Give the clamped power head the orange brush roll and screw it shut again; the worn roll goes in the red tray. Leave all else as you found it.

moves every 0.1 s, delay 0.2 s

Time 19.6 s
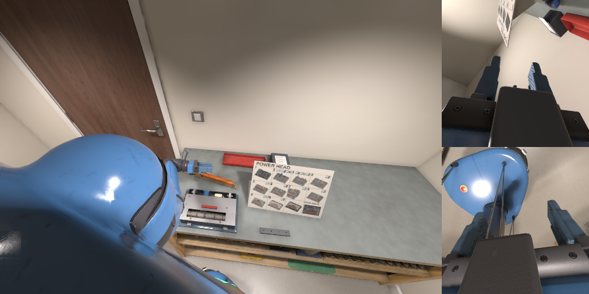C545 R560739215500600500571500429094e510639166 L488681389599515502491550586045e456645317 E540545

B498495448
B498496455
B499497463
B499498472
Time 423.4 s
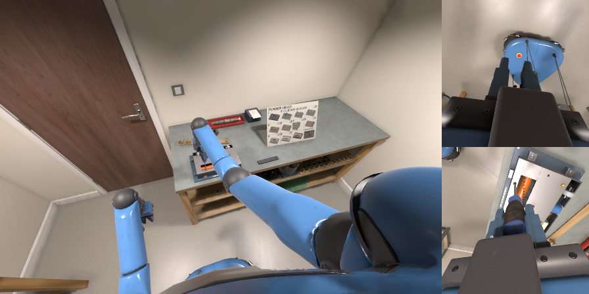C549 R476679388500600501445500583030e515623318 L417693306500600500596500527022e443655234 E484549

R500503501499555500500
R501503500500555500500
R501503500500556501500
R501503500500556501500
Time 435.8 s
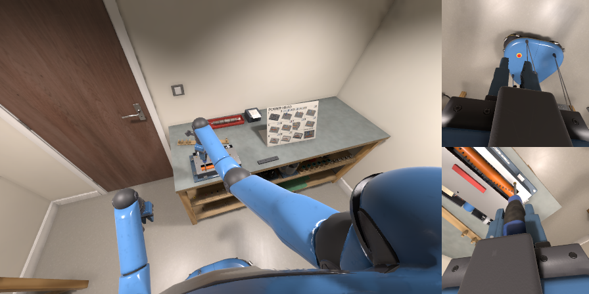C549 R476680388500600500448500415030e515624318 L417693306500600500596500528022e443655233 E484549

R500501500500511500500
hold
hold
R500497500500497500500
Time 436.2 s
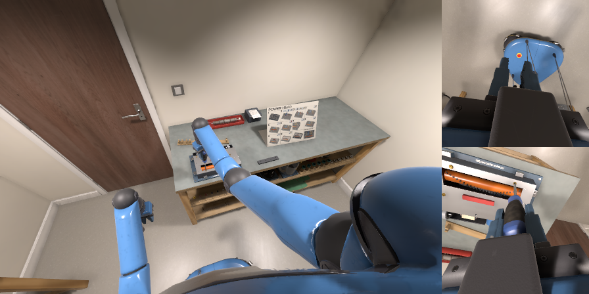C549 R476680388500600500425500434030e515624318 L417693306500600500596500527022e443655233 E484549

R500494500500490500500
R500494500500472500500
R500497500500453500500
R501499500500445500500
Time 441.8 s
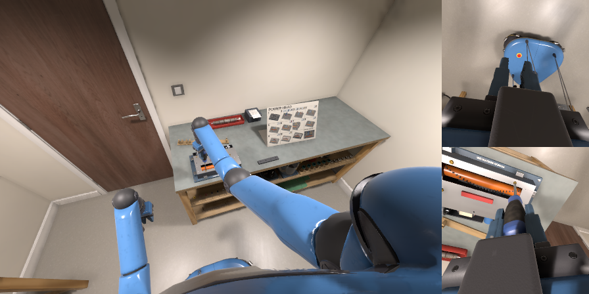C549 R476679388500600500440500420030e515624317 L417693306500600500596500527022e443655233 E484549

R501499500500444500500
R500499500500444500500
R500499500500444500500
R500499500500444500500
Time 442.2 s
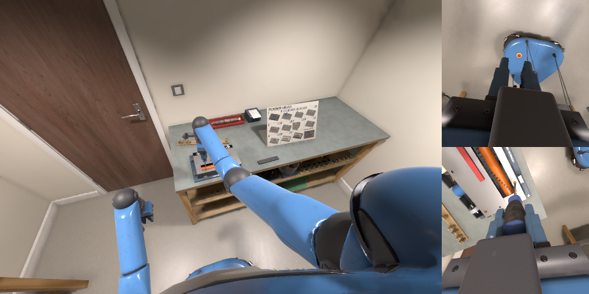C549 R476678388499600500521500402030e515623318 L417693306500600500596500527022e443655233 E484549

R500499500500444499500
R499500500500444499500
R499500500500443500500
R500499500500444500500
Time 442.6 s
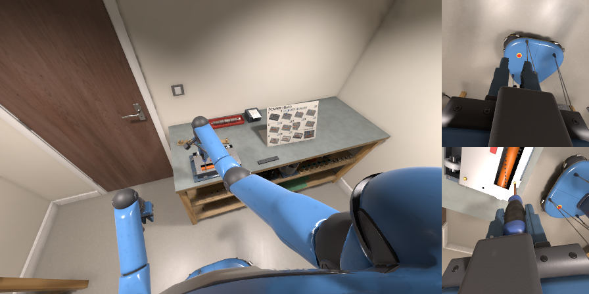C549 R476679388500600499588499452030e515623318 L417693306500600500596500528022e443655233 E484549

R500499500500444500500
R500499500500444500500
R500499500500444500500
R500499499500444499500
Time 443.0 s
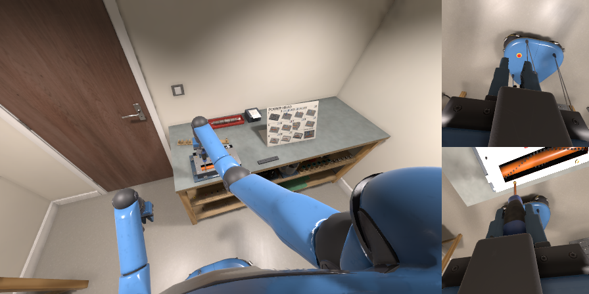C549 R476678388500600500594500535030e515623318 L417693306500600500596500527022e443655233 E484549

R500500499500443499500
R499500499500443500500
R500499499500444500500
R500499500500444500500
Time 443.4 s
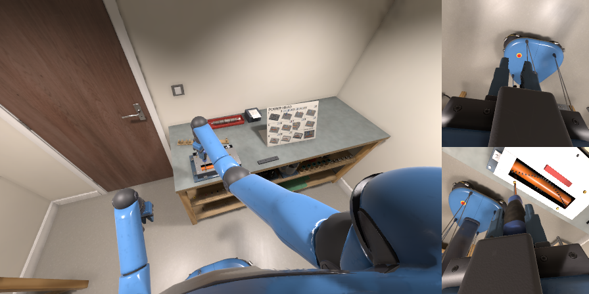C549 R476679388501600500534500594030e514623318 L417693306500600500596500528022e443655233 E484549

R500499500500444500500
R500499500500444500500
R501500499500448500500
R501504499500468500500
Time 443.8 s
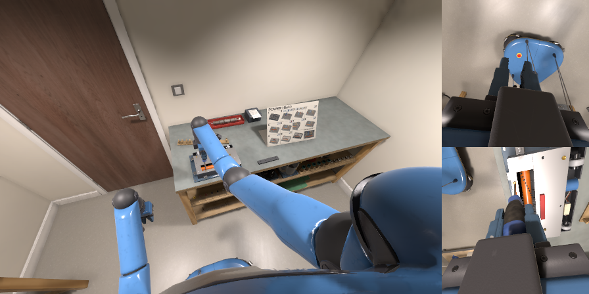C549 R476678388501600500451500587030e515623318 L417693306500600500596500527022e443655233 E484549

R500507499500493500500
R500505500500522500500
R500502500500545500500
R500502500500555500500
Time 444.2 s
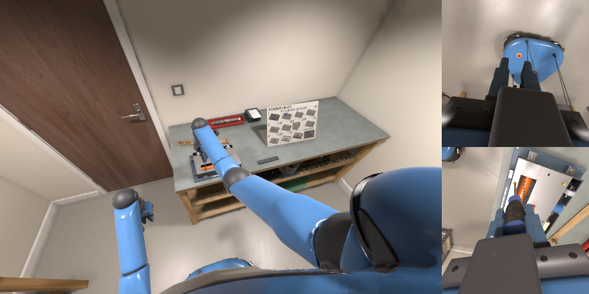C549 R476680388501600500440500580030e515623318 L417693306500600500596500528022e443655233 E484549

R500502500500558500500
R500502500500558500500
R500502501500558500500
R501502501500558500500
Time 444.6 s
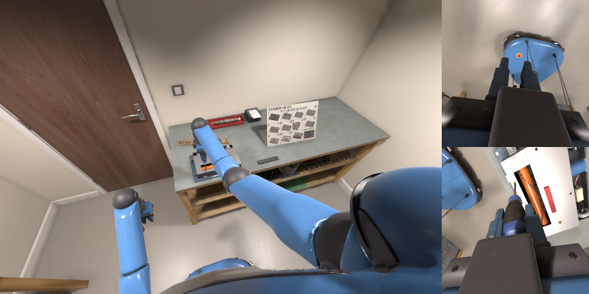C549 R476680388501600500521500598030e514623318 L417693306500600500596500527022e443655233 E484549

R501502500500557501500
R501502500500557500500
R501502500500558500500
R501502500500558500500
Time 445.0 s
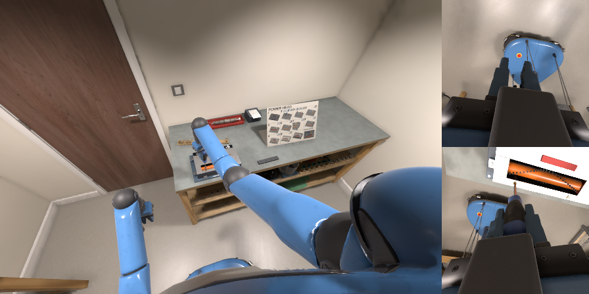C549 R476680388501600500588500548030e514622319 L417693306500600500596500527022e443655234 E484549

R501502500500558500500
R501502499500558500500
R501502499500558500500
R501501499500557500500
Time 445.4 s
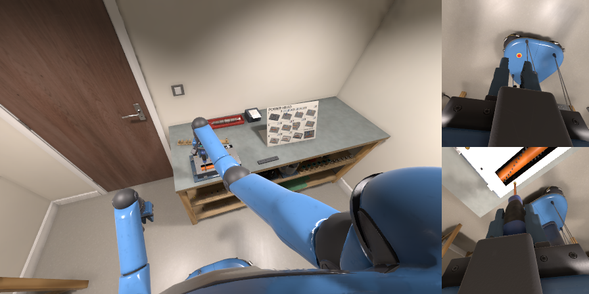C549 R476680388500600499593500463030e515623319 L417693306500600500596500527022e443655234 E484549

R501501499500557500500
R500501500500558500500
R500501500500558500500
R500501499500557500500
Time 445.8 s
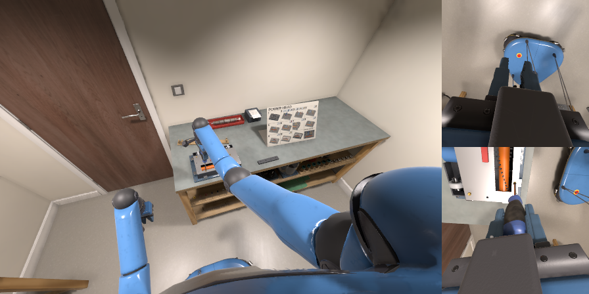C549 R476680388500600500532500405030e515623318 L417693306500600500596500527022e443655233 E484549

R500501499500557500500
R500501499500557500500
R500501499500553500500
R500501500500533500500
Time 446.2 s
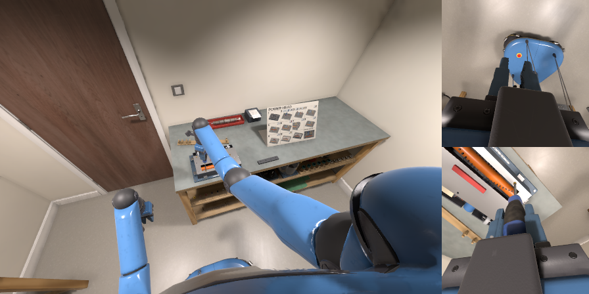C549 R476680388500600500448500415030e515624318 L417693306500600500596500527022e443655233 E484549

hold
hold
R500501500500500500500
hold
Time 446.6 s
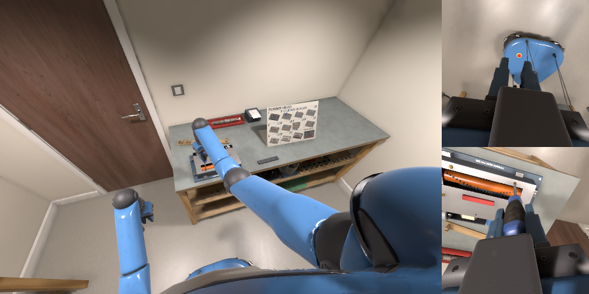C549 R476680388500600500425500434030e515624318 L417693306500600500596500527022e443655234 E484549

R500501500500499500500
R500497500500496500500
R500494500500490500500
R500494500500472500500
R501497500500454500500
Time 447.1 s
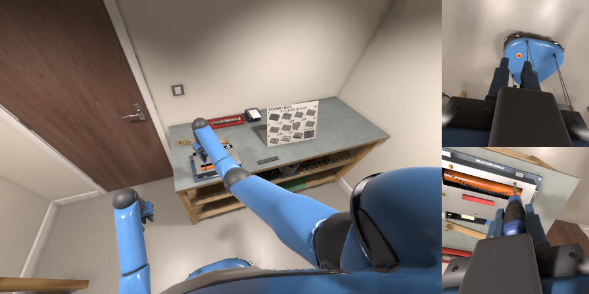C549 R476679388500600500428500431030e515624318 L417693306500600500596500527022e443655233 E484549

R501499500500446500500
R500499500500444500500
R500499500500444500500
R500499500500444500500
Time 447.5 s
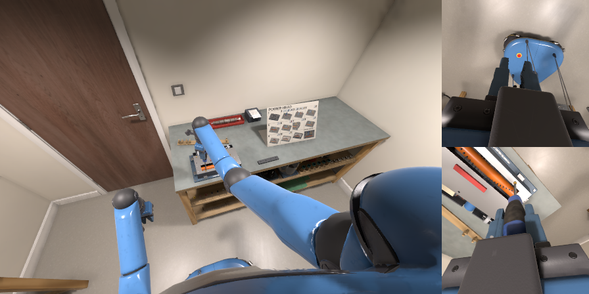C549 R477679388500600500488500401030e515623318 L417693306500600500596500527022e443655233 E484549

R500500500500444500500
R500500500500443500500
R499499500500443499500
R499499500500444499500
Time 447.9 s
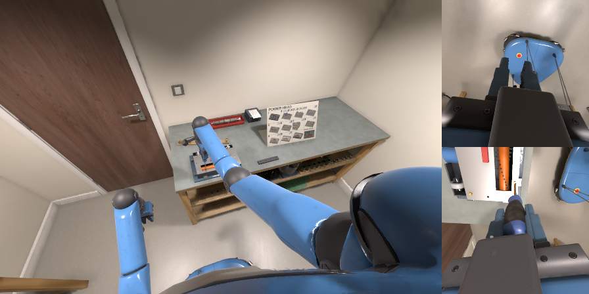C549 R476679388499600499568500426030e515623318 L417693306500600500596500527022e443655233 E484549

R500499500500444500500
R500499500500444500500
R500499499500444500500
R500499499500443500500
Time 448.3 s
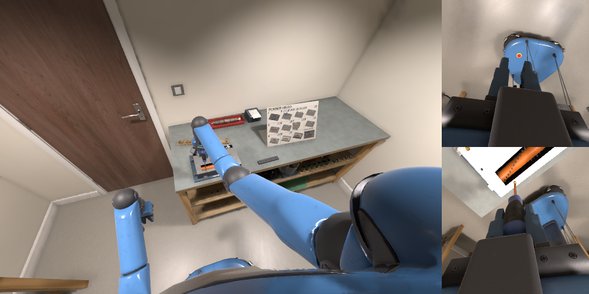C549 R476679388500600499600500503030e515622318 L417693306500600500596500528022e443655233 E484549

R500500499500443500500
R500500500500444499500
R500499500500444499500
R499499500500444500500
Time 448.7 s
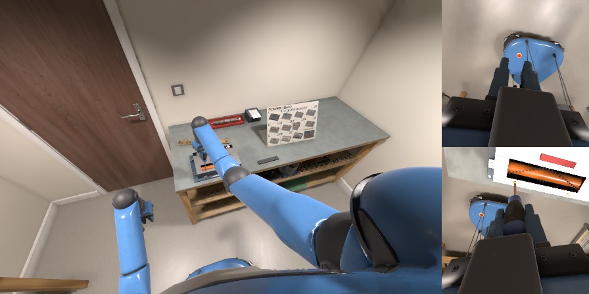C549 R476679388501600500562500578030e514623318 L417693306500600500596500527022e443655233 E484549

R500499499500444500500
R501499499500444500500
R500499499500444500500
R500501500500447500500
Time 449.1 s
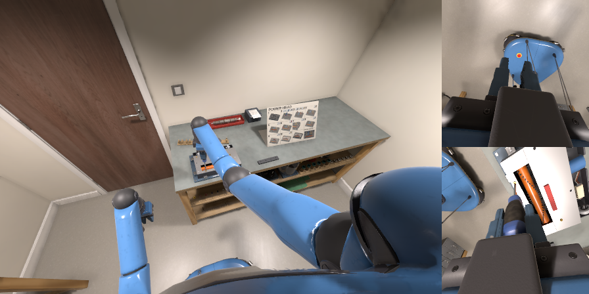C549 R476679388501600500482500598030e515623318 L417693306500600500596500527022e443655233 E484549

R500504500500467500500
R500506500500492500500
R500505500500519500500
R500502500500540500500
